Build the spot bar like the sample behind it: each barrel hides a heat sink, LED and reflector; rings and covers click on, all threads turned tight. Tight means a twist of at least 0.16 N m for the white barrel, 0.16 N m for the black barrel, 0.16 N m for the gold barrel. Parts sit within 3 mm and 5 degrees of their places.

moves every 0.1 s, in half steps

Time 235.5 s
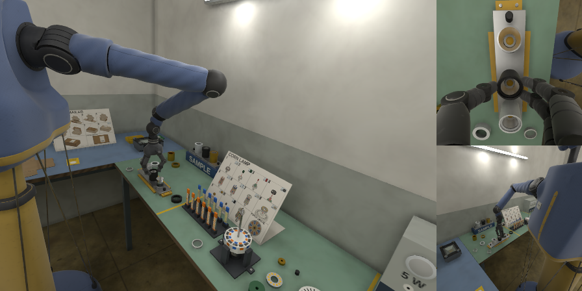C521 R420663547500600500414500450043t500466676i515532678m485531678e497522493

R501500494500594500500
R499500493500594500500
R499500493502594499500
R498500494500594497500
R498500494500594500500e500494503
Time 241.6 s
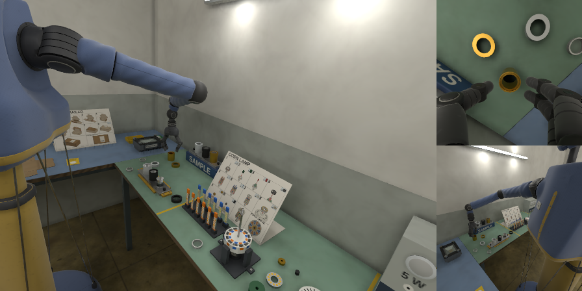C521 R430660630500600500403500524063t500457676i515542678m485542678e476539537

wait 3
R499510498
R499522498
R499528498
R499526498
R500520497
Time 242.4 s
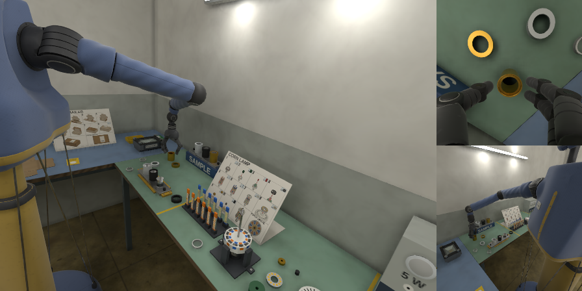C521 R430666630500600500403500524063t500457676i515542678m485542678e475541538

R499512498
R497504497
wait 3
R499496498
hold
hold
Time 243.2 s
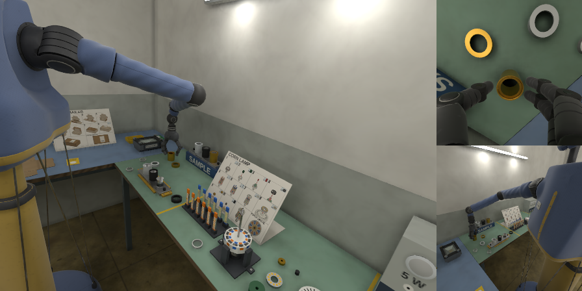C521 R430668630500600500403500524063t500457676i515542678m485542678e474542538

Rt500504500i500496500m500496500
Ri500495500m500495500
Rt500504500m500495500
Rt500504500i500495500m500495500
Rt500504500i500495500m500495500
Rt500504500i500495500m500495500
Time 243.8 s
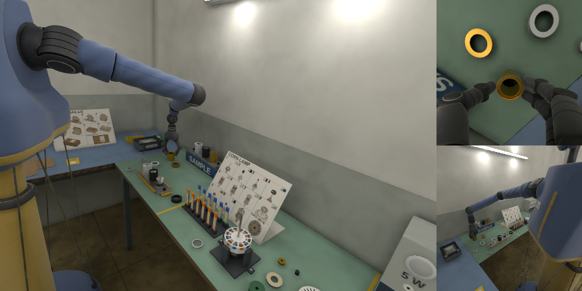C521 R430668630500600500403500524050t500463676i515535678m485535678e474542538

Rt500504500i500495500m500495500
Rt500499500i500501500m500495500
Rt500501500i500499500m500499500
Rt500508499i500494499m500495499
Rt500517496i500488497m500490497
Rt500520494i500485496m500485496
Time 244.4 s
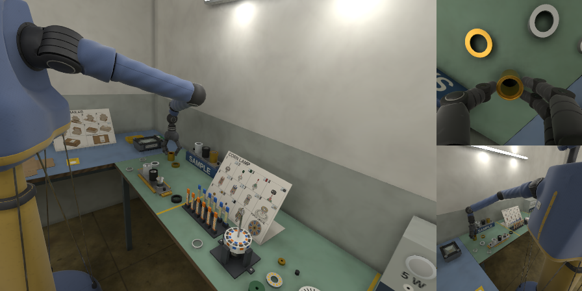C521 R430668630500600500403500524044t500466676i515533678m485532678e474542538

Ri500485496
Rt500519494i500483496m500484496
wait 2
R499480493500498500500
R497464484500494500500
R497456461500484500500
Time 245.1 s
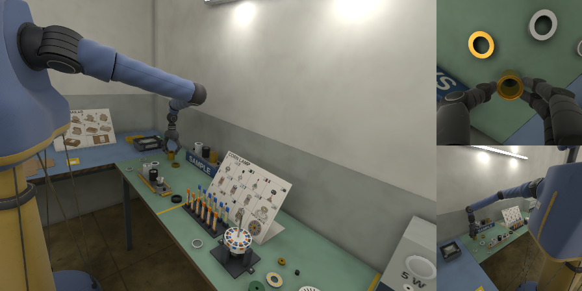C521 R431665628500600500402500522043t500466676i515533678m485531678e476541537

R492454437500474500500
R494456423500468500500
R493462418500464500500
R493468418498464501500e531468452
R492470417497466500500e529466453
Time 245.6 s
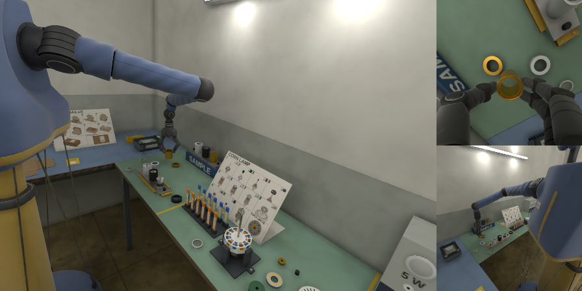C521 R429655609500600501400500493043t500466676i515533678m485531678e486532523

R492470417497466500500
R492470417498464501500
R494470417498464501500
R494470417498464501500
R493472418498464501500
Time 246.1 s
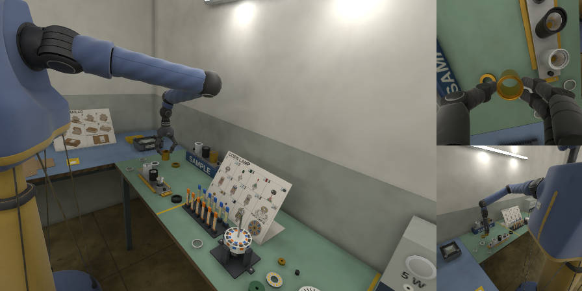C521 R428647587500600501408501460043t500466676i515533678m485531678e493523508

R490474418498466501500
R490474418498466501500
R493476418497464500500
R494480417497464500500
R494484417498466501500
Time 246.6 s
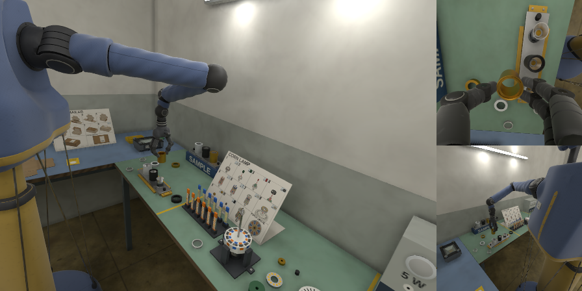C521 R427642565501600500426500432043t500466676i515533678m485531678e498515494

R493490418500466500500
R492496417500464500500
R492506417498466501500
R493512421498468501500
R493514431498470501500
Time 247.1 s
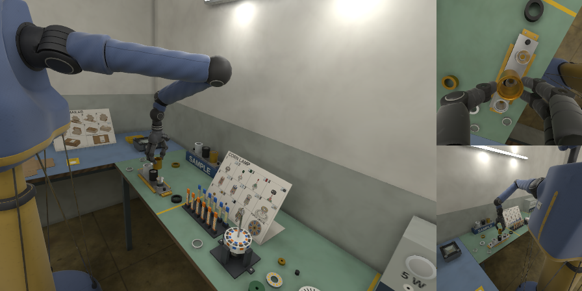C521 R426642543500600500452501412043t500466676i515533678m485531678e500508481

R496514441498476501500
R496516457500482500500
R496514470500488500500
R497512484500494500500
R499510493
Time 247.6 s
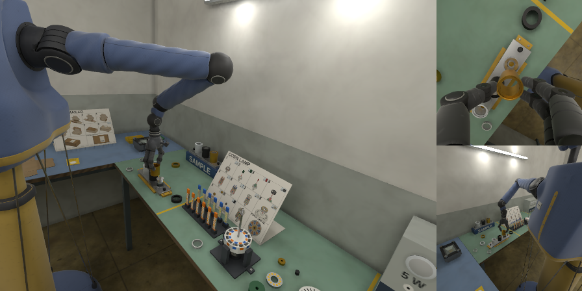C521 R426647533500600500466500406043t500466676i515533678m485531678e501505477

hold
hold
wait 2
R496498498
hold
hold
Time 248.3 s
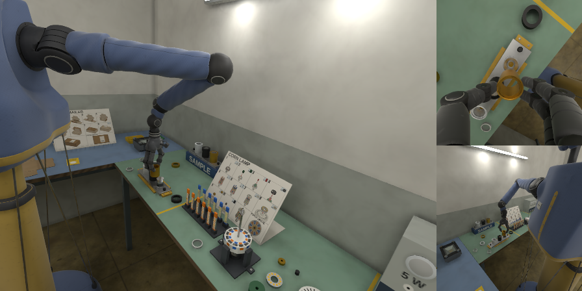C521 R425648533500600500466500406043t500466676i515533678m485531678e501506478

R499496498
hold
R500496497
R511498494
R521498488
R529498484
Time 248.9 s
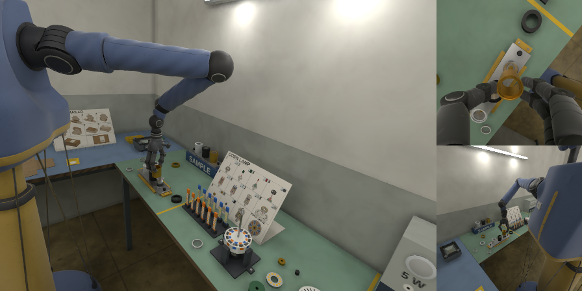C521 R429648532500600500466500406043t500466676i515533678m485531678e501503476

R531500485
R524504488
R514510491e501496486
R505518493e502508496
R499526498
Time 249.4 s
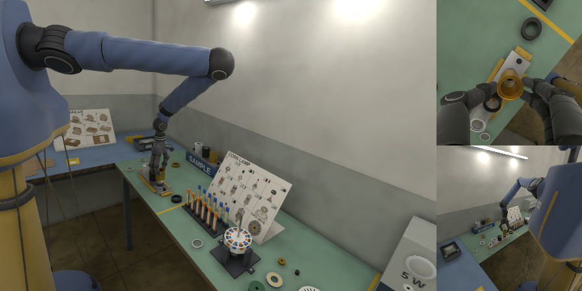C521 R434652530500600500466500406043t500466676i515533678m485531678e501501472

R499532498
R497534497
R496530498
R499526498
R499518498
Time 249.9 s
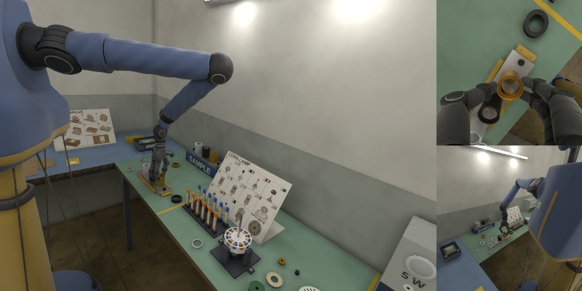C521 R434661530500600500466500406043t500466676i515533678m485531678e501505476

R497510497
R499504498
R499500498
hold
hold
R499498498500522500500
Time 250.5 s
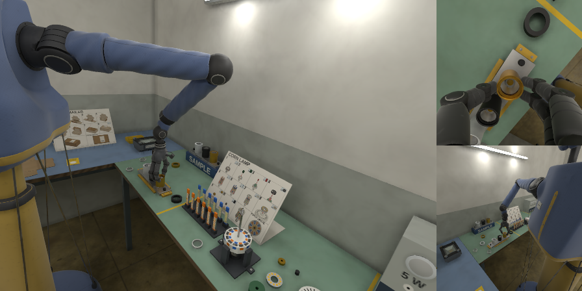C521 R434662530500600500466500406043t500466676i515532678m485531678e501506477

R499498498500550500500
R499500498502574499500
R499500498502588499500
R500500497502596499500
R500500497500598500500
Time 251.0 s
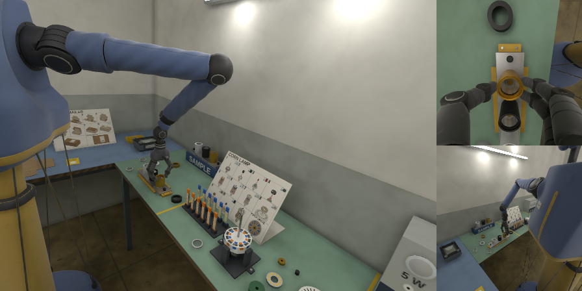C521 R434662530500600500414500448043t500466676i515532678m485531678e501506477

R499500498500598500500
R497500497502598499500
R497500497502598499500
R499500496502598499500
R497500497502598499500
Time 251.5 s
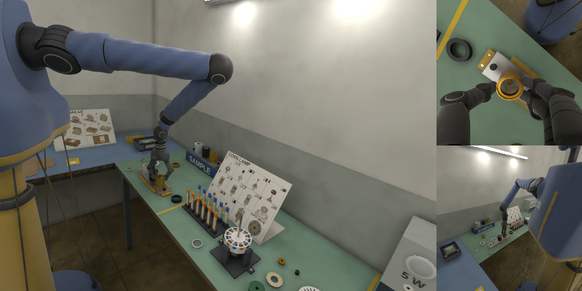C521 R434662529500600500407500536043t500466676i515532678m485531678e501506477

R497500497500598500500
R497500497500598500500
R497500497502598499500
R497500497502596499500
R497500497500598500500
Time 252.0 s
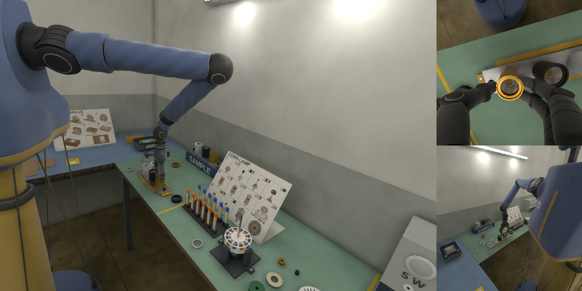C521 R434663529500600500471500596043t500466676i515532678m485531678e501506477

R496502498500598500500
R496502498500598500500
R496500498500592500500
R496502498502578499500
R496502498502556499500e499504493
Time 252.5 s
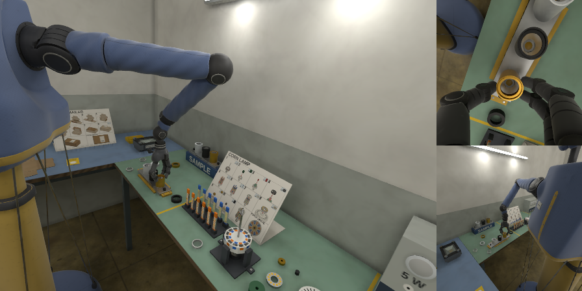C521 R434663529500600500553500585043t500466676i515532678m485531678e501506477

R496500498500530500500
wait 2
Rt500517495i500486496m500486496
Rt500508499i500494499m500494499
Rt500499500i500501500m500501500
Rt500498500i500501500m500502500
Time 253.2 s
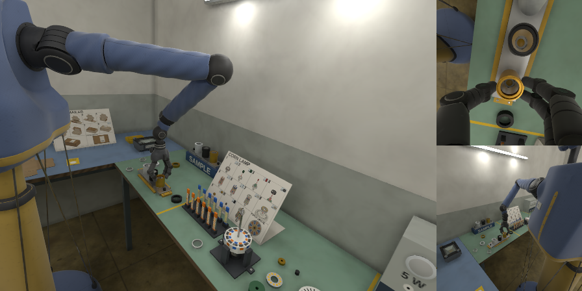C521 R434663529501600500563500577046t500464676i515534678m485532678e501507477

R497502500t500497500i500502500m500502500
Rt500497500i500503500m500503500
Ri500503500
Rm500502500
Ri500502500m500503500
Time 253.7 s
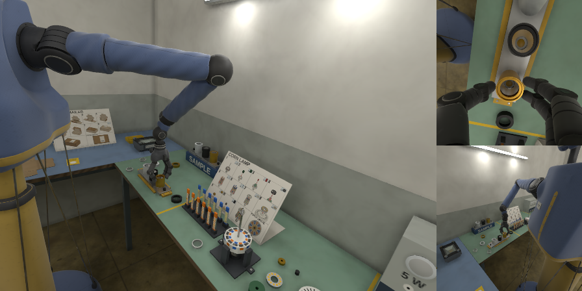C521 R434663529500600500563500578053t500461676i515537678m485536678e501507477

R499494496500482500500
R499492496500458500500
R497492497500434500500
R499496498500416500500
R499498498500408500500
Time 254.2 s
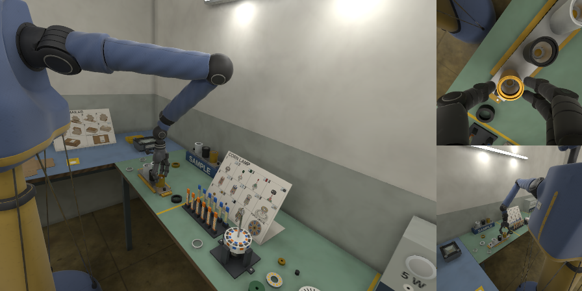C521 R434662529500600500514500599054t500461676i515538678m485538678e501506476

R500498497500406500500
R500496497500404500500
R499496498500404500500
R499498498499404498500
R500498500499404498500
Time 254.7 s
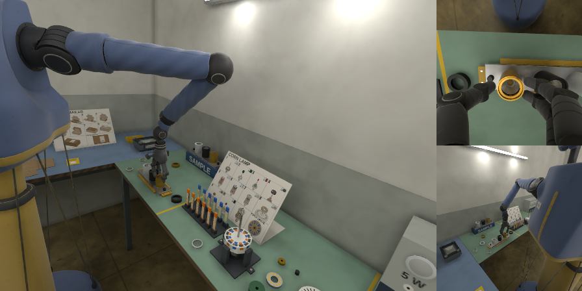C521 R434662529500600500431500572054t500461676i515538678m485538678e501505476

R500498500500404500500
R500498500500406500500
R499496498499406498500
R497496500499404498500
R497498500500404500500
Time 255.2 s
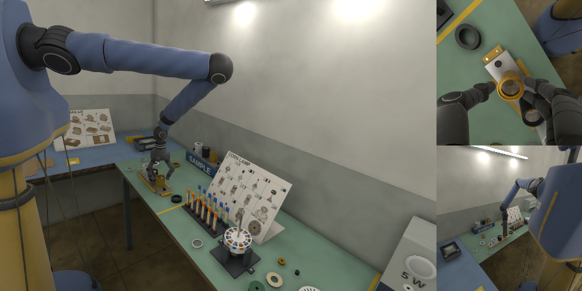C521 R435662529500600500400500491054t500461676i515538678m485538678e501505477

R497498500500404500500
R497498500500404500500
R497498500500404500500
R497498500499406498500e499504493
R497496500499406498500
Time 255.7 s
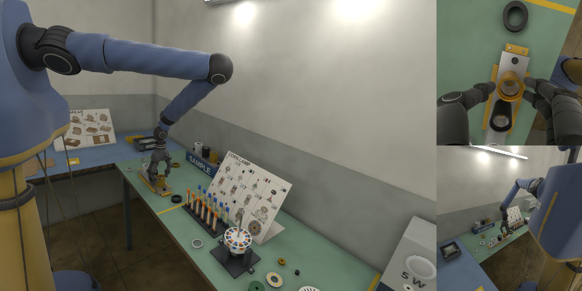C521 R434663529500600500442500419054t500461676i515538678m485538678e501506477

R497496500500396500500
R496496498500400500500
R496498498500404500500
R496498498499404498500
R497498497499406498500
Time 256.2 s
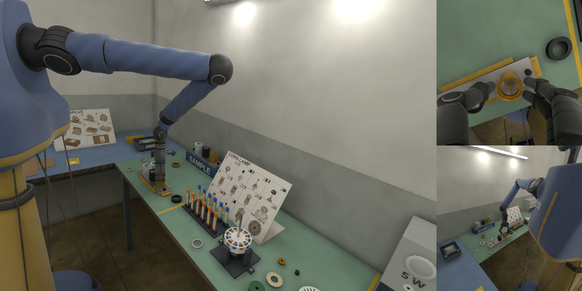C521 R434663530500600500532500405054t500461676i515538678m485538678e501506477

R496496498500406500500
R497496497500404500500
R497498497500404500500
R497498497500410500500
R496496498500426500500
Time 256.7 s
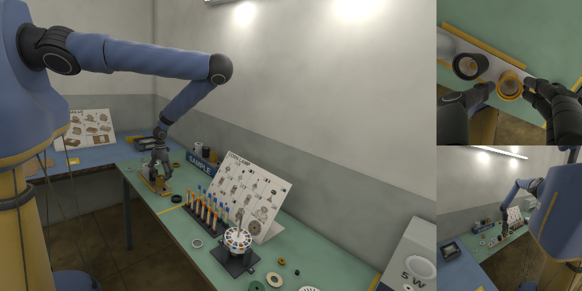C521 R434663529500600500593500462054t500461676i515538678m485538678e501506477

R496496498500446500500t500504500i500495500m500495500
R497498497500472500500
Rt500504500i500495500m500495500
Rt500500501i500495500m500495500
Rt500499500i500499500m500499500
Rt500507499i500496499m500495499
Rt500516496i500490497m500490497
Rt500523493i500484495m500483495
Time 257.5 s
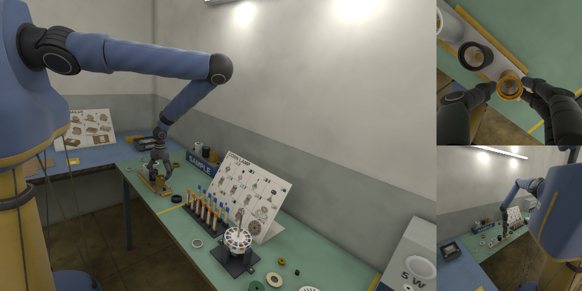C521 R434663529500600500598500479044t500466676i515532678m485532678e501506477

Rt500521493
R499496498t500522493i500483495m500483495
Ri500483496
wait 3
R499496498500524500500
R499496498500552500500
R499496498500574500500
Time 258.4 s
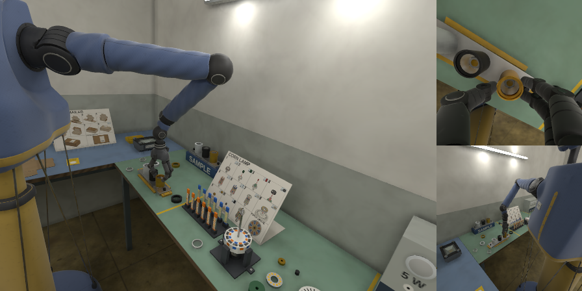C521 R434663529500600500589500455043t500466676i515532678m485532678e501506477

R500496500500588500500
R500498500500594500500
R500498500502596499500
R500498500502596499500
R502498499500596500500
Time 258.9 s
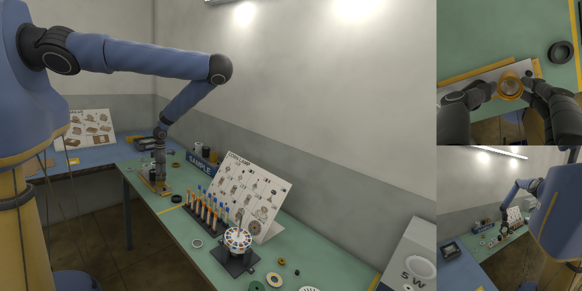C521 R434663529500600500522500402043t500466676i515532678m485532678e501506478

R502498499500596500500
R502498499502596499500
R502498499502596499500
R500498497503596500500
R500498497502596499500
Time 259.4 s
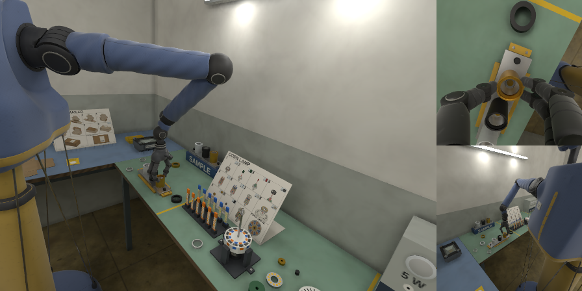C521 R434663529500600500437500422043t500466676i515532678m485532678e501506477

R500498497500596500500
R500498497500596500500
R500498497502596499500
R502498496502596499500
R501498494502596499500
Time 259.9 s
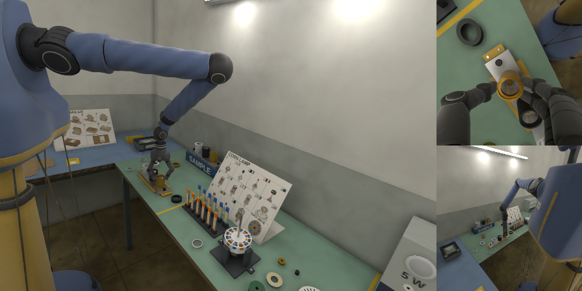C521 R434663529500600500400500501043t500467676i515532678m485532678e501505477

R499500496502596499500
R499500496502596499500
R499498496500594500500
R499500496500594500500
R497500497500596497500e501506494
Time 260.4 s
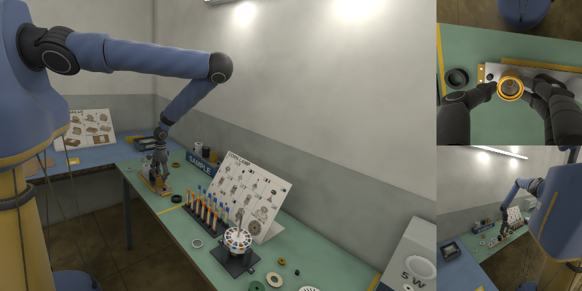C521 R434663529499600500437499578043t500467676i515532678m485532678e501505477

R497500497500596497500
R497500497500606500500
R497500497500606500500
R497500497500600500500
R497500497500596500500
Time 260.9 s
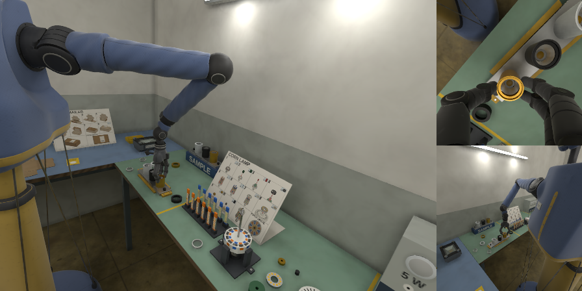C521 R434663529500600500524500597043t500467676i515532678m485532678e501506477

R497500497500586500500
R497500497499570498500
R499500498499546498500
hold
R497500497500504500500
